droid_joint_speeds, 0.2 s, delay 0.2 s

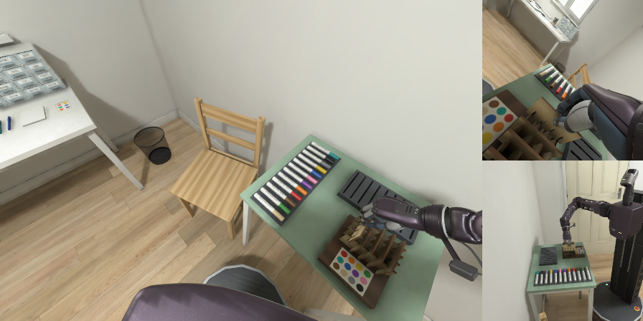R joints 92 91 -109 123 110 -43 -47, 355 -255 118, 4 7 -100, 43 90 8, 0, tips 13 34 105, 20 46 105, 6 45 106, -8 36 47, -19 35 43. Torso joints 656. Base. Camera 122 18 570, 59 18 -79, 28 -96 0

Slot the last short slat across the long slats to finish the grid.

[-0.06, -0.02, -0.04, -0.02, -0.01, 0.08, -0.06, 1.00, 0.000, 0.000, 0.000, 0.000, 0.000, 0.000, 0.000, 0.000, 0.000, 0.000, 0.000, 0.000, 0.000, 0.000, 0.000, 0.000, 0.000, 0.000, 0.00]
